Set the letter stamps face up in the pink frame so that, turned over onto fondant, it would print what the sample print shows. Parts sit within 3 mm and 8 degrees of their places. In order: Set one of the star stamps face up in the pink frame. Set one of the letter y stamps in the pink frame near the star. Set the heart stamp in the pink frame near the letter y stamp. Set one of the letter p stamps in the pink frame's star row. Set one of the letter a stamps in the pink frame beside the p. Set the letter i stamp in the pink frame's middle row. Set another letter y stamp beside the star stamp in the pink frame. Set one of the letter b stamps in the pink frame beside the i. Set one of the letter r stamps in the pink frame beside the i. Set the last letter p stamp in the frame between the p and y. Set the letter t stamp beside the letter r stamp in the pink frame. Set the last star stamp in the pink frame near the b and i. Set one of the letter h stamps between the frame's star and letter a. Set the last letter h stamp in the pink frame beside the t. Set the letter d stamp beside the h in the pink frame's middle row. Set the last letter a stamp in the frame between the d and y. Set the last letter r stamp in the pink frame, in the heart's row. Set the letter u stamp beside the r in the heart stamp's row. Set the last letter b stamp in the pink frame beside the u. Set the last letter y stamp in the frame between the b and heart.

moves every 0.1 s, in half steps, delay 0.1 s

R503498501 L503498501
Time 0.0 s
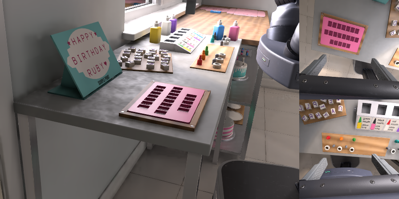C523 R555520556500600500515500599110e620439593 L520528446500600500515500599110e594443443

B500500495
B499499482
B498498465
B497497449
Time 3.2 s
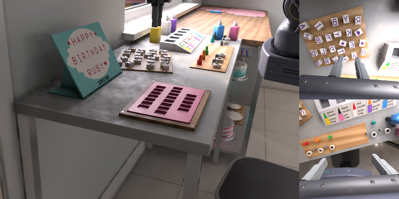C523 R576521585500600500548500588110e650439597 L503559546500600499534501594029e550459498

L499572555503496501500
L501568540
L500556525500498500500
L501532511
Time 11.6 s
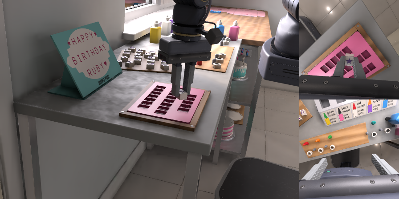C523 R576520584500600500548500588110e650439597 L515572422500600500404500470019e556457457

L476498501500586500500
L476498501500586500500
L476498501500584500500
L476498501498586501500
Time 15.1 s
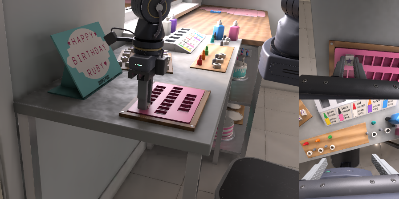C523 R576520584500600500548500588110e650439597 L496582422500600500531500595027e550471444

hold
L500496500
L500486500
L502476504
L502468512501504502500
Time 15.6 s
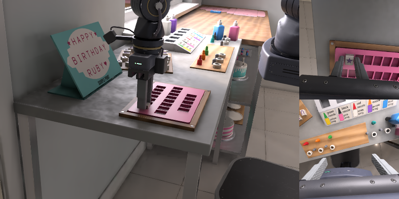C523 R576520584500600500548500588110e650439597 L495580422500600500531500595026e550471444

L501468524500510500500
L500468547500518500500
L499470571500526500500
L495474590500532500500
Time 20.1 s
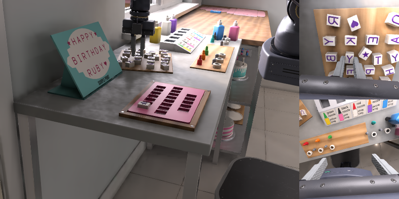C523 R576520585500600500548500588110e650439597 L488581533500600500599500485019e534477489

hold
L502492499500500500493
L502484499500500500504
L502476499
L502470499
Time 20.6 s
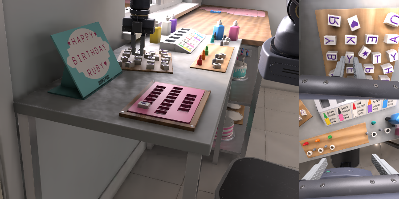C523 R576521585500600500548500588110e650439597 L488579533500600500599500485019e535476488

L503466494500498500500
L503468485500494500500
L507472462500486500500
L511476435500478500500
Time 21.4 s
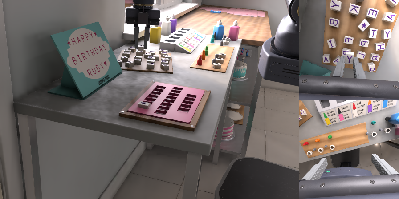C523 R576520585500600500548500588110e650439597 L492569509500600500599500513019e545464474

L520494388500462500500
L520496391500464500500
L519496386500462500500
L519498389500462500500
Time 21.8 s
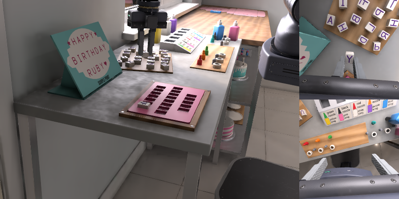C523 R576520584500600500548500588110e650439597 L496568485500600500592500540019e552459464

L519498389500462500500
L519498386499462498500
L520498392499462498500
L520498391498462501500
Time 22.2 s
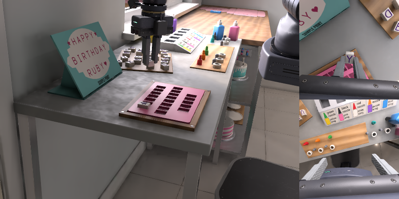C523 R576520584500600500548500588110e650439597 L499568462500600500576500564019e557457456

L520500391498462501500
L519502389500462500500
L520506391500462500500e510512463
L520510388498462501500
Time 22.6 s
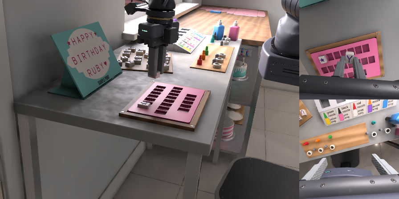C523 R576521584500600500548500588110e650439597 L503569438500600500556500583019e560458449

L521514394498464501500
L517518408500470500500
L513520426500476500500
L510522454500484500500
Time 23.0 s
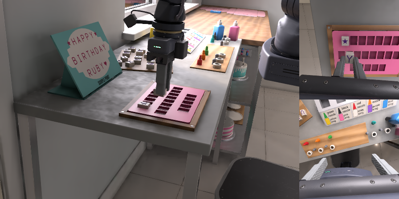C523 R576520584500600500548500588110e650439597 L506572420500600500537500593019e560461444

L507518474498490501500
L503510489
L502502499
L503500501
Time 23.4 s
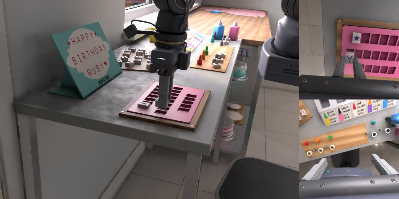C523 R576520584500600500548500588110e650439597 L507576415500600499531500595019e559464442

hold
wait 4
L502496504
hold
hold
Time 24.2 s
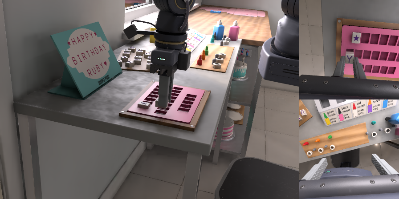C523 R576520584500600500548500588110e650439597 L507576415500600499532501595019e559464442

hold
L503510501
L501520502
L503520501
L502512499
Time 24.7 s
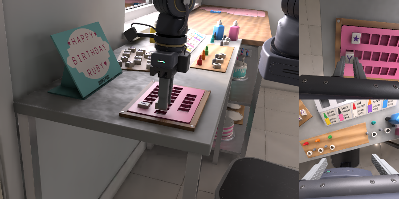C523 R576520584500600500548500588110e650439597 L507579415500600500532500595019e557466441

L502508499501500502500
L501508502
L503506501
L503506501
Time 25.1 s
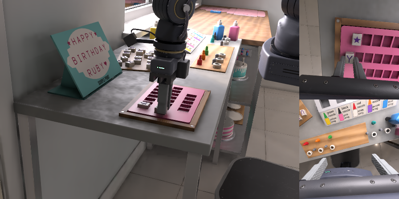C523 R576520584500600500548500588110e650439597 L507581415499600500532500595019e557467440

hold
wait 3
L503500501500500500510
L503500501500500500507
hold
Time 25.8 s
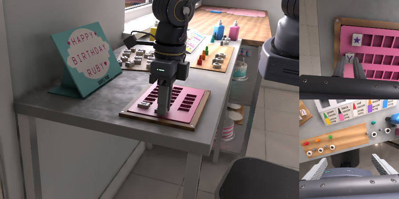C523 R576520584500600500548500588110e650439597 L507582415500600500532500595019e556467440

hold
L503490501
L503480501
L501472506
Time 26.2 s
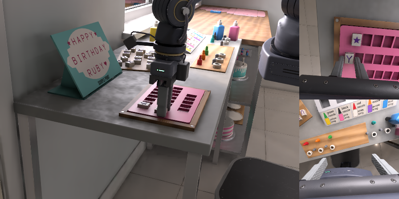C523 R576520584500600500548500588110e650439597 L507581415500600500531500595026e557466441

L500470518500502500500
L497470538500508500500
L496474561500512500500
L493474582500516500500
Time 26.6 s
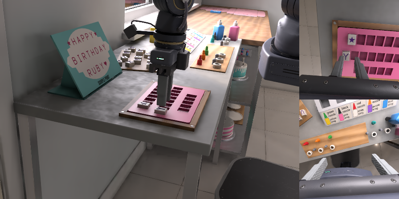C523 R576520584500600500548500588110e650439597 L506575421500600500535500594026e559462444

L491476599500520500500
L489480609500522500500
L491486608500520500500
L491488608500520500500
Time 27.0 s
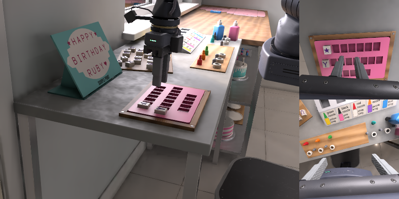C523 R576521584500600500548500588110e650439597 L504571442500600500548500588026e559457452

L492490610500522500500
L491494608500522500500
L492498610502520499500
L490498611502520499500
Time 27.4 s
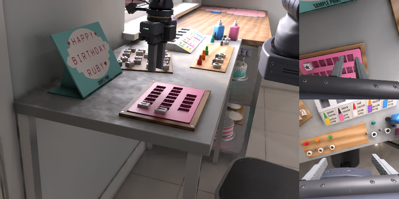C523 R576520584500600500548500588110e650439597 L502570464500600499561501579026e557456459

L489498609500522500500
L491498608501522502500
L491498608501520502500
L491498608500520500500
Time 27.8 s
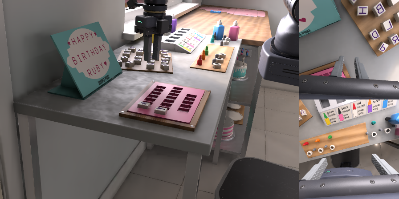C523 R576521584500600500548500588110e650439597 L499570488500600500572500569026e552458468

L491498608500520500500
L490498607500522500500
L491500608500522500500
L489502609501522502500
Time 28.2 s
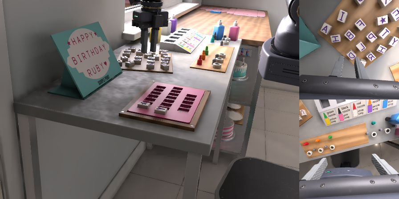C523 R576520585500600500548500588110e650439597 L497570508500600500581500559026e548460476

L490506607501520502500
L490508611500520500500
L490512611500520500500
L491514604500520500500
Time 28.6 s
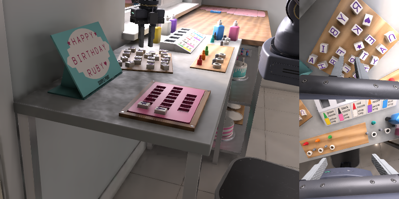C523 R576520585500600500548500588110e650439597 L494571534500600499590500544026e541469492

L493516590501518502500
L493516569503514501500
L496518545502510499500
L499514523
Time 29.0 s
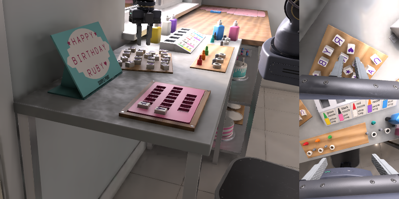C523 R576521585500600500548500588110e650439597 L492575551500600500594500533026e537476502

L501506511501502502500
hold
hold
hold
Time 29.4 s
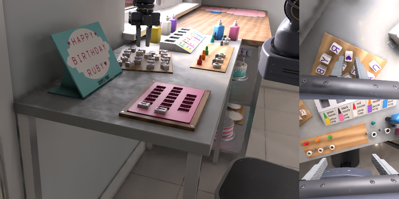C523 R576520585500600500548500588110e650439597 L492577554500600500595500532026e537477503

hold
hold
L501500497
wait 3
L503508496
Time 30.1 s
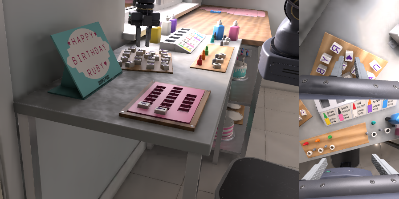C523 R576521585500600500548500588110e650439597 L492577553500600500595500532026e537477503

L503518496
L501520497
L502514499
L502508499
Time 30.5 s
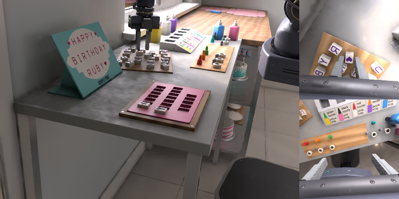C523 R576521585500600500548500588110e650439597 L492580553500600500595500532026e536479504

L502504499
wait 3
L502498499500500500487
hold
hold
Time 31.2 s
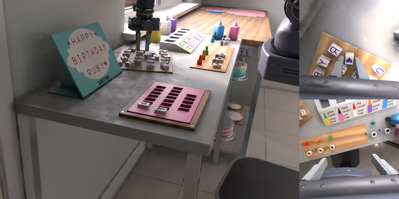C523 R576521585500600500548500588110e650439597 L492581553500600500595500532026e536479504

hold
hold
hold
L502494499500500500493
L502486499500500500504
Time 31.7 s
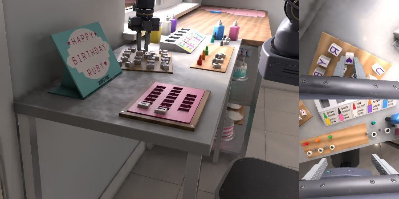C523 R576521585500600500548500588110e650439597 L492581553500600500595500532019e536479504

L502474499
L502468499
L503468494500496500500
L504472487500486500500
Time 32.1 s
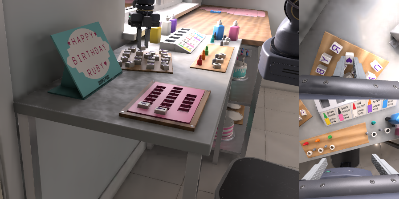C523 R576521585500600500548500588110e650439597 L492576553500600500595500532019e538476503

L507478467500470500500
L512480446500452500500e514468466
L516480426500436500500
L519482411499424498500
